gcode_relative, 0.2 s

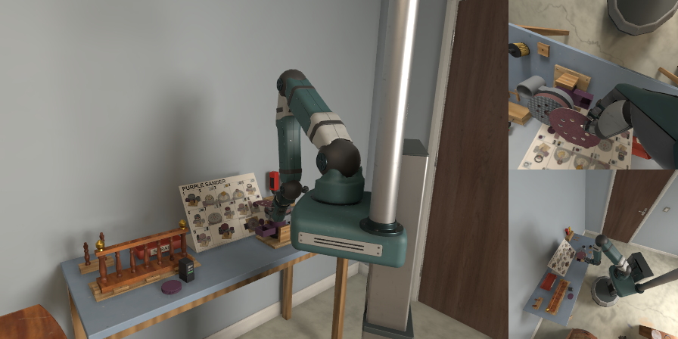R 353 -343 207, 60 -79 -12, 3 17 -99, 0, tips 15 39 124, 20 50 125, 4 51 126. Base. Camera -46 893 684, 35 -91 -23, -93 -37 0

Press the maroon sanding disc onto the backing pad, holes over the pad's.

G91 G1 X-7.2 Y-38.0 Z3.1 A0.6 B0.2 C-3.7 S0.2
